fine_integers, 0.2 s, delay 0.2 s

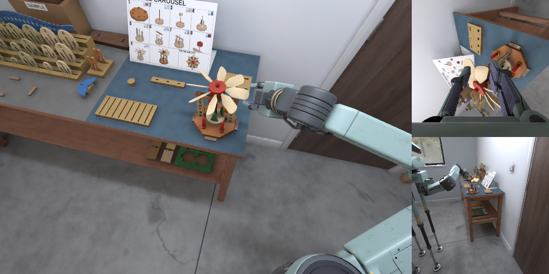R 687 169 1064, 65 39 -65, -71 -1 -71, 41. Base. Camera 235 213 1541, 50 11 -86, 23 -97 0
68739,16898,106437,-17694,14781,-3461,4053,0,0,0

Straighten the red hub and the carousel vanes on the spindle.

68414,16463,106693,-17734,14776,-3460,4054,27,0,0
